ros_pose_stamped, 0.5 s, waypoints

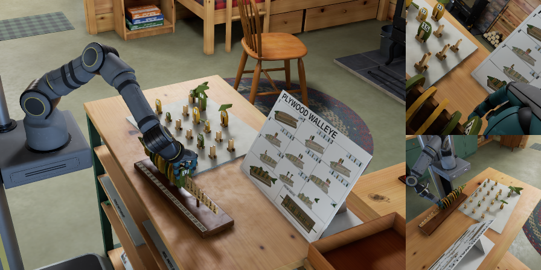R 394 -354 102, 0 14 -99, 99 15 2, 24, tips 12 14 104, 14 64 105, 5 38 53. Base. Camera -118 -1549 1059, 36 76 -53, 90 -43 0
pose: {position: {x: 0.3938, y: -0.3538, z: 0.1019}, orientation: {x: -0.650, y: -0.757, z: -0.051, w: 0.047}}
gripper: {position: 0.0240}
thumb: {thumb_x: 0.0122, thumb_y: 0.0142, thumb_z: 0.1044}
index: {index_x: 0.0135, index_y: 0.0639, index_z: 0.1052}
middle: {middle_x: 0.0053, middle_y: 0.0377, middle_z: 0.0528}
base: {forward: 0.0000, left: 0.0000, turn_left: 0.000}

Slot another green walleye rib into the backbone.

pose: {position: {x: 0.3939, y: -0.3534, z: 0.0879}, orientation: {x: -0.650, y: -0.757, z: -0.051, w: 0.046}}
gripper: {position: 0.0094}
thumb: {thumb_x: 0.0150, thumb_y: 0.0343, thumb_z: 0.1004}
index: {index_x: 0.0146, index_y: 0.0453, index_z: 0.1007}
middle: {middle_x: 0.0053, middle_y: 0.0378, middle_z: 0.0527}
